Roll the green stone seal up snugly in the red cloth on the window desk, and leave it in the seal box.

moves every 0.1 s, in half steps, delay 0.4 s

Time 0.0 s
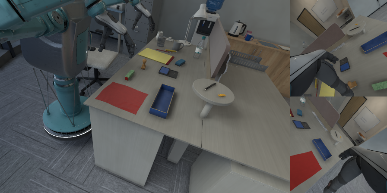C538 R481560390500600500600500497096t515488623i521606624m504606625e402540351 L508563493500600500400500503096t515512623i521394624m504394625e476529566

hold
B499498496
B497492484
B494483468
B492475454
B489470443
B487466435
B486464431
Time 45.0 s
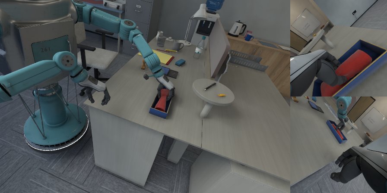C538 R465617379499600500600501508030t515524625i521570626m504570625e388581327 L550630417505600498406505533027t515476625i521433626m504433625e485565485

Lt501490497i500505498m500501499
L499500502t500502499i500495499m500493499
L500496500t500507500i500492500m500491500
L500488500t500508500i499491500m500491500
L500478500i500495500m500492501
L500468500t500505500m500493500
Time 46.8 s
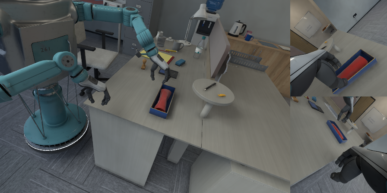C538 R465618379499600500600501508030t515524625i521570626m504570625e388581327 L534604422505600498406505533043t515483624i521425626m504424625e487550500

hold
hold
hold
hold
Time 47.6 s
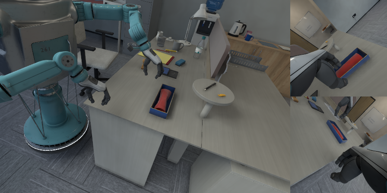C538 R465617379499600500600501508030t515524625i521570626m504570625e388581327 L526600425504600498406505533043t515483624i521425626m504424625e486547506

hold
hold
hold
hold
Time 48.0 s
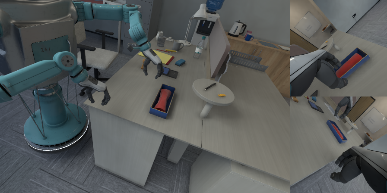C538 R465617379499600500600501508030t515524625i521570626m504570625e388581327 L526601425504600498406505533043t515483624i521425626m504424625e486547506

done
